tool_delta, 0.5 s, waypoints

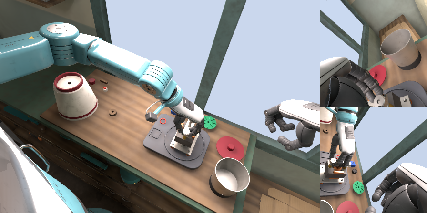R 293 361 228, 0 100 0, -30 0 95, 5, tips 18 33 106, 18 61 108, 6 43 74. L 119 506 329, 3 100 0, -99 3 10, 17, tips 15 -30 124, 24 -62 126, 6 -61 125. Base. Camera 657, 5 76 64, 100 -7 0

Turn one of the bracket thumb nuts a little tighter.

R500500500500500500501t500500500i500499499m500500500 L502502501501503576483t503473491i498513495m499511495 B500500500
